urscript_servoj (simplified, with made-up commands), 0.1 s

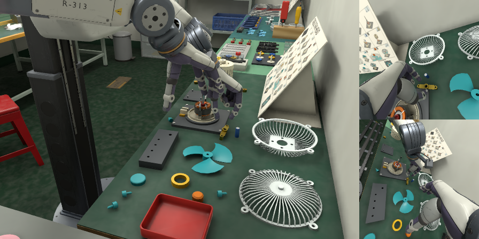R joints 108 75 -118 118 105 -44 -27, 458 -259 193, 0 -1 -100, 49 87 -1, 96, tips 15 -12 123, 21 106 124, 4 106 125, -13 107 122, -28 104 102. L joints 50 7 -73 94 17 -99 101, 513 -65 65, -1 -18 -98, -90 -44 9, 16, tips 15 -23 124, 15 -66 125, 6 -43 74, -10 -40 66, -21 -39 59. Torso joints 729. Base. Camera 628 -820 459, -28 83 -48, 95 32 0
right: servoj([1.8793, 1.3126, -2.0556, 2.0575, 1.8257, -0.7738, -0.4670])
right: rq_move(0)
right: set_thumb([0.015, -0.012, 0.123])
right: set_index([0.021, 0.106, 0.124])
right: set_middle([0.004, 0.106, 0.125])
right: set_ring([-0.013, 0.107, 0.122])
right: set_little([-0.028, 0.104, 0.102])
left: servoj([0.8651, 0.1144, -1.2809, 1.6478, 0.2921, -1.7348, 1.7615])
left: rq_move(212)
left: set_thumb([0.015, -0.023, 0.124])
left: set_index([0.015, -0.066, 0.125])
left: set_middle([0.006, -0.043, 0.074])
left: set_ring([-0.010, -0.040, 0.066])
left: set_little([-0.021, -0.039, 0.059])
set_torso([0.729])
set_base([0.000, 0.000, 0.0000])

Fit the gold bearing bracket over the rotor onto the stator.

right: servoj([1.8805, 1.3130, -2.0547, 2.0581, 1.8265, -0.7748, -0.4662])
left: servoj([0.8571, 0.1078, -1.2766, 1.6296, 0.2825, -1.7232, 1.7792])
left: rq_move(228)
left: set_thumb([0.015, -0.027, 0.123])
left: set_index([0.015, -0.065, 0.125])
left: set_middle([0.006, -0.043, 0.072])
left: set_ring([-0.010, -0.041, 0.065])
set_base([0.000, 0.000, -0.0001])
